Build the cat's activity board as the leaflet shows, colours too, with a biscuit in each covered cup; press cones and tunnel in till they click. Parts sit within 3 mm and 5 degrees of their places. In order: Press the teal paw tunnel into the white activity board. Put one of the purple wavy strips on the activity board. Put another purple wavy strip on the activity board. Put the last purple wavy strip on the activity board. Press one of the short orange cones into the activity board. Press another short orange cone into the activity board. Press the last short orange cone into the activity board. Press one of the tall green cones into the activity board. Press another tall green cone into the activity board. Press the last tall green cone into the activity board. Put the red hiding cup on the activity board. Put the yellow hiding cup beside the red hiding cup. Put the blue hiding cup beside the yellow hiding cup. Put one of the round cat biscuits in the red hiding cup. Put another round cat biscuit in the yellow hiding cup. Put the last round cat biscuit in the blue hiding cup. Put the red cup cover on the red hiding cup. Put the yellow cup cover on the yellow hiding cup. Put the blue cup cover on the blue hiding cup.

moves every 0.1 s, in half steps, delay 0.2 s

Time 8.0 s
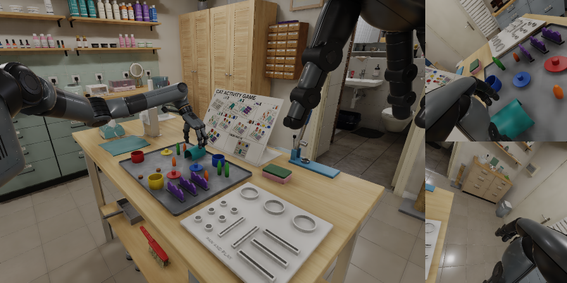C522 R539511301501600500599499512096t517487622i529606623m506607625r482607621e459493230 L484597485500600500421500562070t517497623i527410625m506410625r487460567e396549444

L494532494
L495516496500500500500
hold
hold
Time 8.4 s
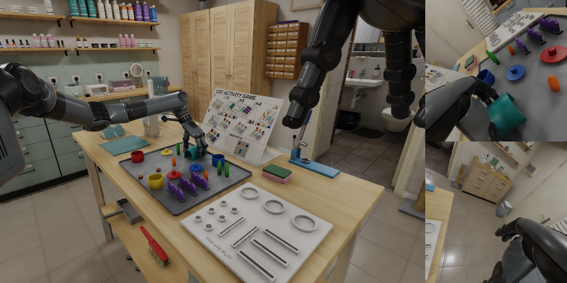C522 R539511301501600500599499512096t517487622i529606623m506607625r482607621e459493230 L484605485500600500421500561070t517497623i527410625m506410625r487460567e396552443

Lt500496500i500501500m500503500
Lt500490500i499507500m500508500
Lt500487500i499511500m500512500
Lt500488500i499510500m500512500
Lt500496500m500503500
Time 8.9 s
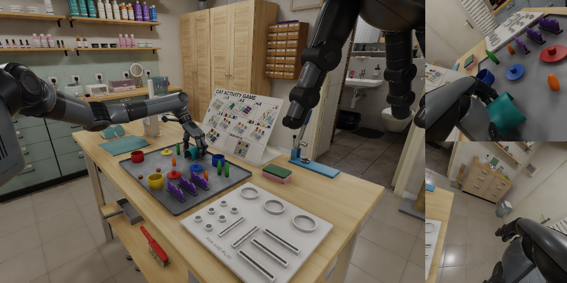C522 R539511301501600500599499512096t517487622i529606623m506607625r482607621e459493230 L484605485500600500421500561060t517491623i527414625m506415625r487460567e396552443

Lt500490499i500504499m500504499r500500499
Lt502473494i499511498m500512496r500500497
Lt504458487i499519496m500520494
Lt504459487m500520494r500500497
